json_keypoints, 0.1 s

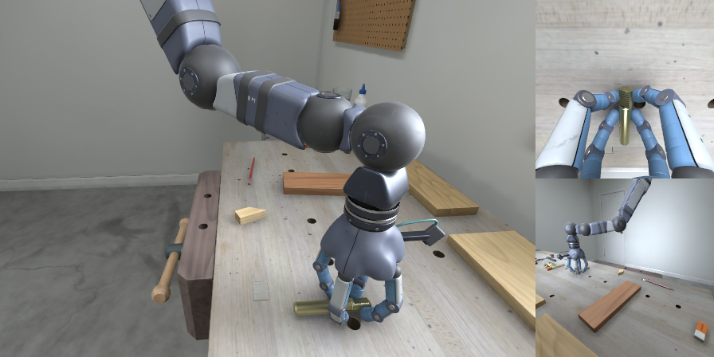R 327 -285 15, 0 0 -100, -67 -74 0, 29, tips 0 -21 147, 25 0 147, 1 23 147, -23 0 147. Base. Camera 185 -559 366, 6 88 -47, 100 -6 2
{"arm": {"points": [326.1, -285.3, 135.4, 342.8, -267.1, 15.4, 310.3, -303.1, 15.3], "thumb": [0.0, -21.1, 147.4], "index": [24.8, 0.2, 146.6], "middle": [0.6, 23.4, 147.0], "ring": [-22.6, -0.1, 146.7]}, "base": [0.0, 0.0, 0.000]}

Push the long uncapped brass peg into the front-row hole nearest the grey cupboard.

{"arm": {"points": [325.3, -285.2, 133.3, 340.8, -267.9, 13.4, 310.4, -301.7, 13.2], "thumb": [0.0, -19.2, 146.6], "index": [22.3, 0.2, 146.1], "middle": [-0.4, 20.5, 146.0], "ring": [-17.6, -0.1, 145.7]}, "base": [-0.2, -0.1, 0.000]}
